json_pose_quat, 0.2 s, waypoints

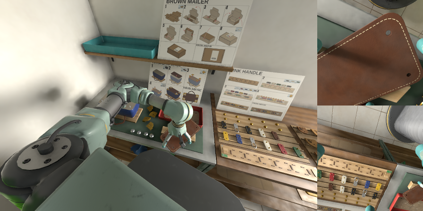R 329 -349 1117, 0 0 -100, 0 100 0, 142, tips 0 -82 147, 71 41 147, -71 41 147. L 390 106 841, 4 1 -100, -93 37 -4, 142, tips 0 83 146, 73 -42 145, -74 -43 145. Base. Camera 95 39 1405, 59 35 -72, 50 -86 0
{"right": {"position": [0.329, -0.349, 1.117], "rotation": [0.001, 0.000, 1.000, 0.000], "gripper": 0.142, "thumb": [0.000, -0.082, 0.147], "index": [0.071, 0.041, 0.147], "middle": [-0.071, 0.041, 0.147]}, "left": {"position": [0.390, 0.106, 0.841], "rotation": [0.021, -0.562, 0.827, -0.007], "gripper": 0.142, "thumb": [0.000, 0.083, 0.146], "index": [0.073, -0.042, 0.145], "middle": [-0.074, -0.043, 0.145]}, "base": [0.000, 0.000, 0.000]}

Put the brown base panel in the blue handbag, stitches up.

{"right": {"position": [0.330, -0.349, 1.117], "rotation": [0.000, 0.000, 1.000, 0.000]}, "left": {"position": [0.390, 0.105, 0.840], "rotation": [0.022, -0.563, 0.826, -0.006], "thumb": [0.000, 0.082, 0.146], "index": [0.070, -0.041, 0.147], "middle": [-0.070, -0.040, 0.146]}, "base": [0.000, 0.001, 0.000]}
